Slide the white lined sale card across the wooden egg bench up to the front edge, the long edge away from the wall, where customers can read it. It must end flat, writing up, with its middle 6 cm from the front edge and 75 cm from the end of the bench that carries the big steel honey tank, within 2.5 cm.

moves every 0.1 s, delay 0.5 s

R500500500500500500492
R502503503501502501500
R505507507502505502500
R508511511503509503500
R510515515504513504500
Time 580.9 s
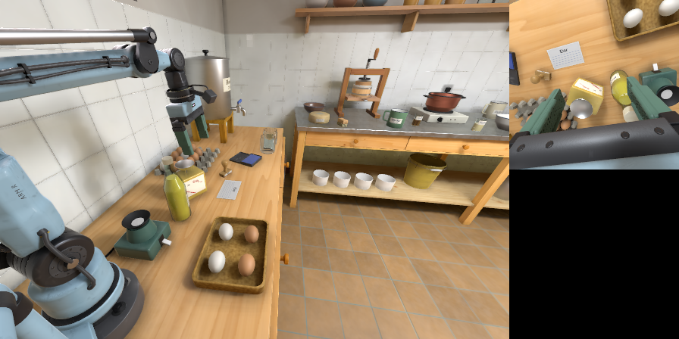C531 R456559386511599507479509403094

R513518518504515505500
R514521520505517506500
R514522520505517506500
R513523520505517506500
R513524520505517506500
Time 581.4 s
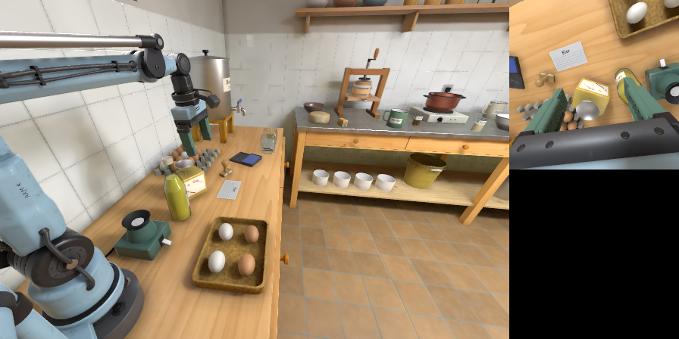C531 R458562389509599509470511405086

R512524519506517506500
R512525519506518506500
R511525518506518506500
R510526518505518506500
R509527518505517506500
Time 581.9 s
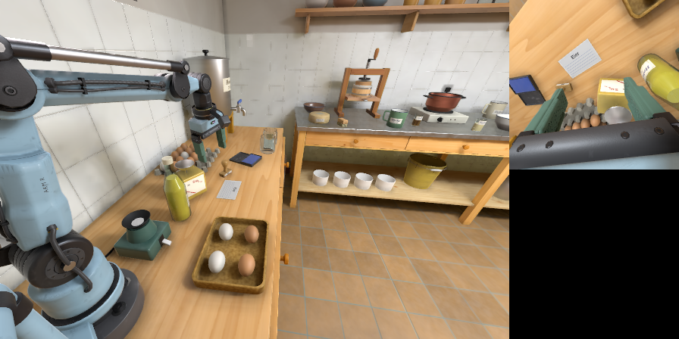C531 R465573399502599515443514419086

R509527517505517506500
R508528516506517506500
R506529514505517506500
R504530513505517506500
R503530511505517506500
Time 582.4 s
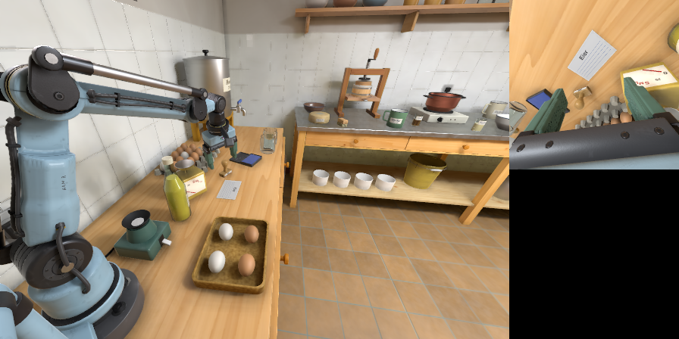C531 R470586408498597525420513442086

R501530510506517506500
R499530508505517506500
R498527506504515505500
R497522503503512504500
R497516502503509503500
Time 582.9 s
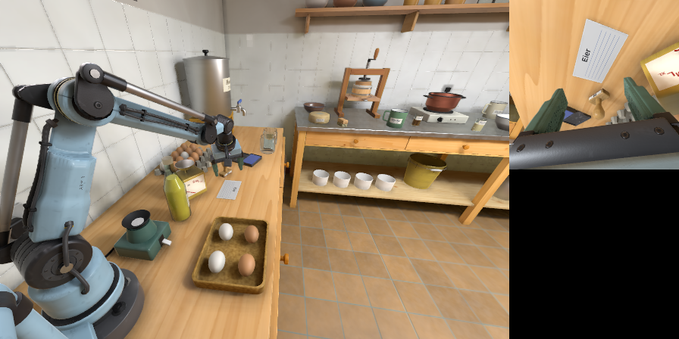C531 R474601415497594534405508469086

R498510501502506502500
hold
R500501500
hold
hold
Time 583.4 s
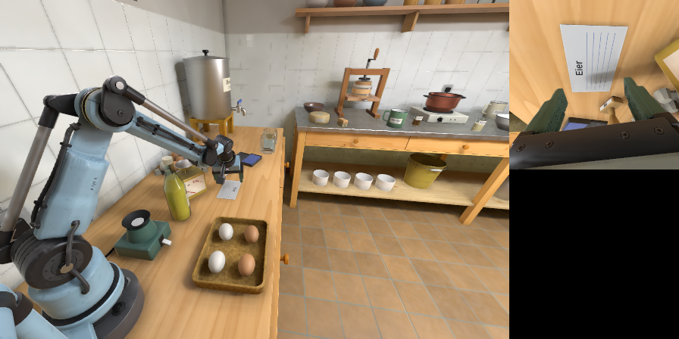C531 R473614419499591542400501495086

R501507501
R501512501
R501513500
R501509500500499500500
R506505502500496500500
R512502503500493500500
R519500505501491500500
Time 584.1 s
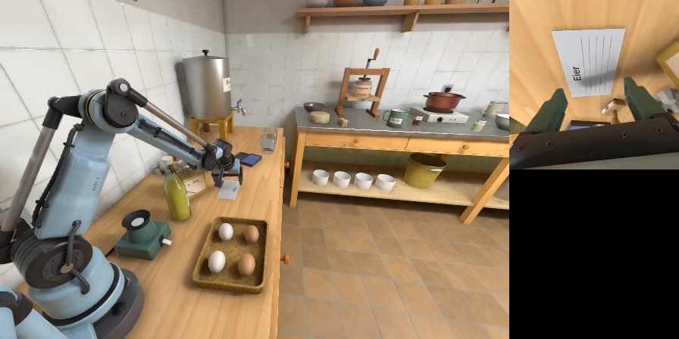C531 R473617419499590543400500498086

R523500506501490500500
R527500508501490500500
R530500508501490500500
R533499507501492500500
R533500506501494500500
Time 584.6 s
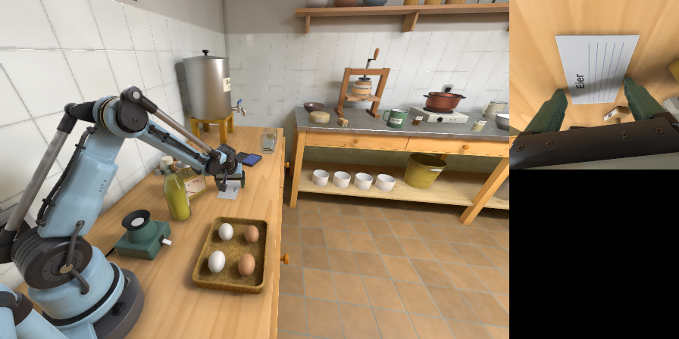C531 R475621420497590543400500493086

R534500506
R534500505502499500500
R532500504
R529500503
R523500503
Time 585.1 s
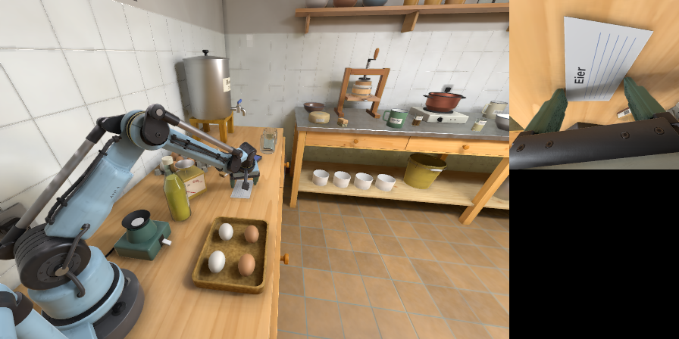C531 R489621423489589543403500477086

R517499502501502500500
R507496501501506500500
R500493500501511500500
R497494500500509500500
hold
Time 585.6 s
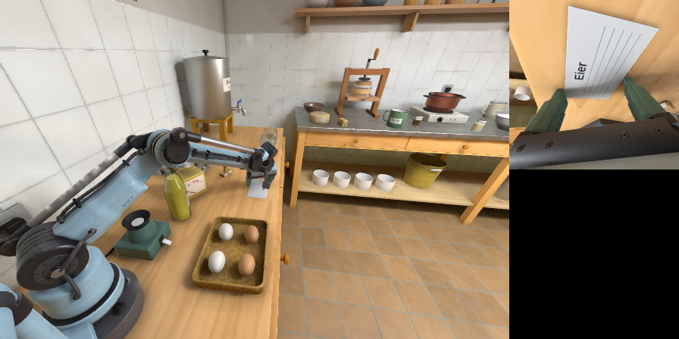C531 R505621425487588545404500474086

hold
hold
R499499490502504500460
R498498478505509500500
R497498468507512500500
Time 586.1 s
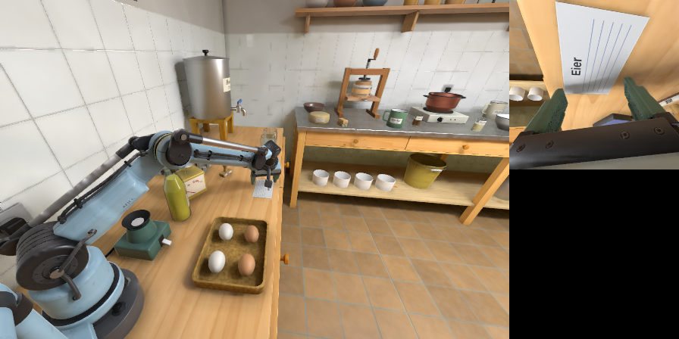C531 R509619426492588547401500484086

R496499466507513500500
R496500465507514501500
R497501466506513500500
R498502470505511500500
R497502478504509500500
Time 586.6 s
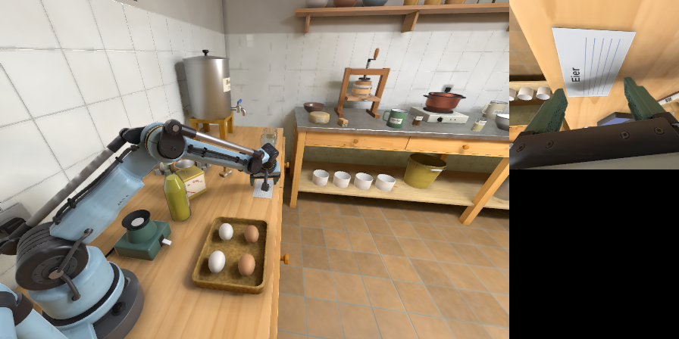C531 R508618420496586551400500492086

R499504488503505500500
R500505497
R502505506
R502503513500499500500
R503501517501499500500
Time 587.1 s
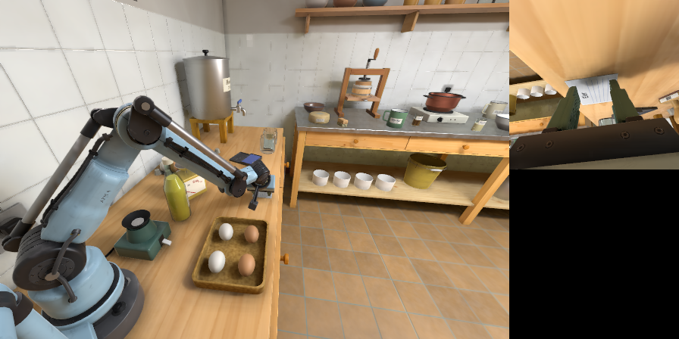C531 R506618404508580560401500514046

R504500519502499499500
R505499519503500499500
R504499517503499500500
R503499514502499500500
R502500510
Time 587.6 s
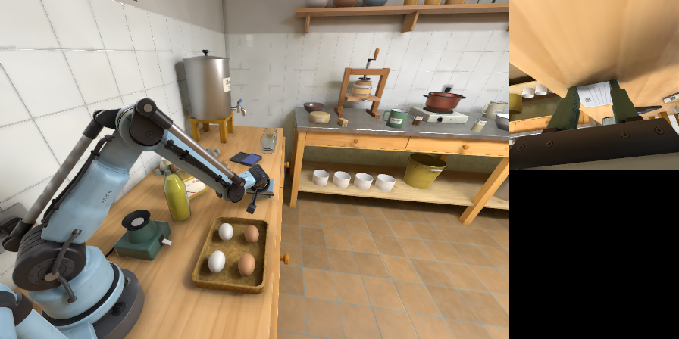C531 R507620405510578561401500516046

R501500505
R501500502501500500500
hold
hold
hold
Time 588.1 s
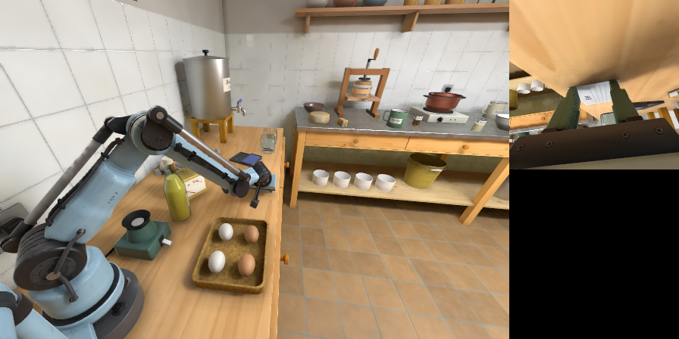C531 R509620414510576564401500515046

R499488493496500500540
R498475487492500501540
R497462479488500502540
R497457475486500502540
R496460475487500502540
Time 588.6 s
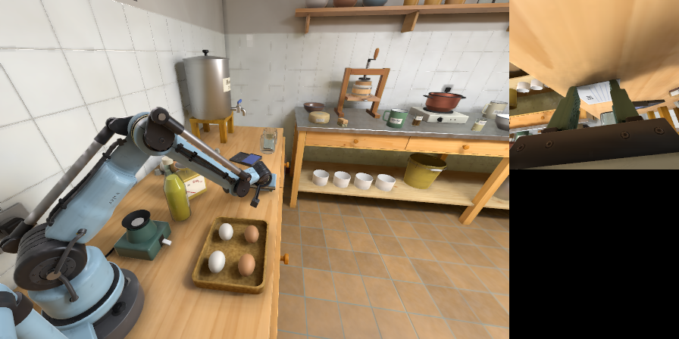C531 R509620414510575565401500515046

R497469480490500502540
R498483489494500501500
hold
hold
R500500500
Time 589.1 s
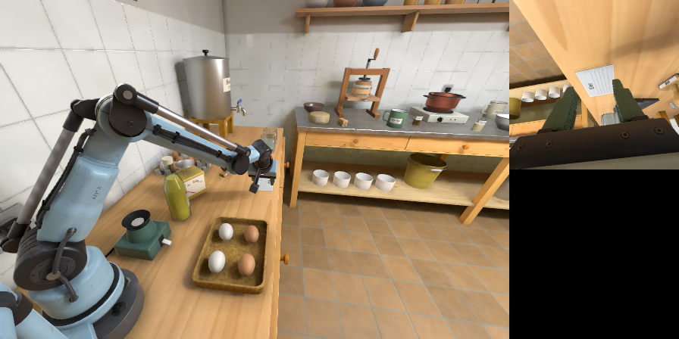C531 R508605406508585551401500515061

hold
hold
hold
hold
hold
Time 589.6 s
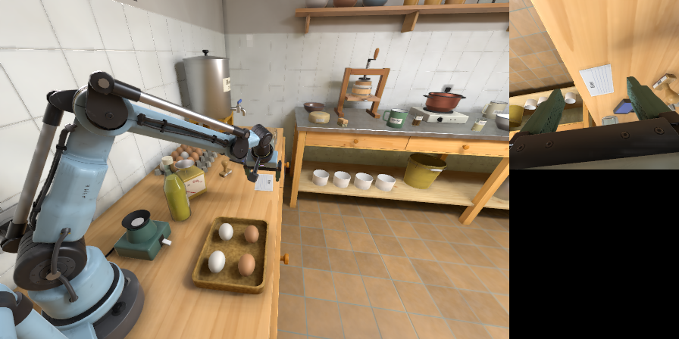C531 R507598402507589545401500515094

hold
hold
hold
hold
hold
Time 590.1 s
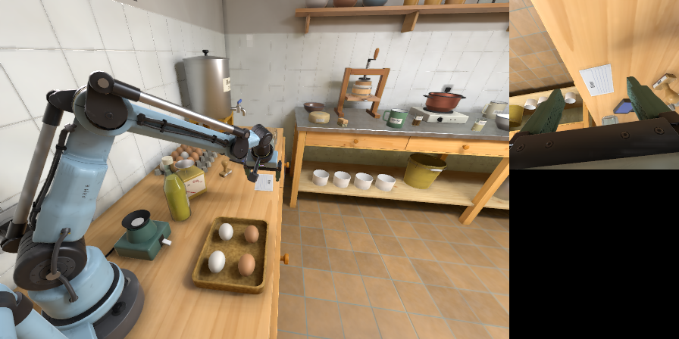C531 R507598402507589545401500515094

done
